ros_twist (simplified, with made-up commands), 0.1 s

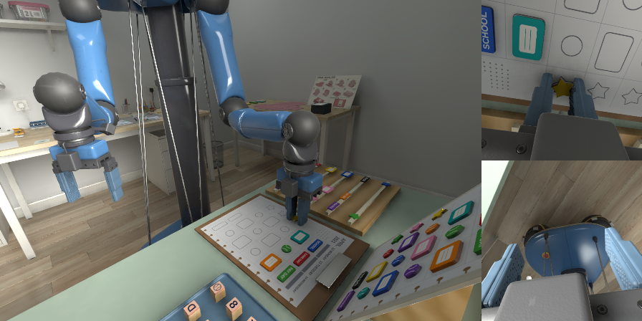R 500 -27 116, 0 0 -100, 0 -100 0, 94. L 460 438 18, 0 0 -100, -71 -71 0, 22. Base. Camera 936 339 362, -93 -6 -37, -5 100 -5

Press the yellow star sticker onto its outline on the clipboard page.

right_twist: {linear: {x: 0.000, y: 0.000, z: 0.000}, angular: {x: 0.00, y: 0.00, z: 0.00}}
right_gripper: {position: 0.094}
left_twist: {linear: {x: 0.000, y: 0.000, z: 0.000}, angular: {x: 0.00, y: 0.00, z: 0.00}}
left_gripper: {position: 0.037}
cmd_vel: {linear: {x: 0.000, y: 0.000}, angular: {z: 0.00}}
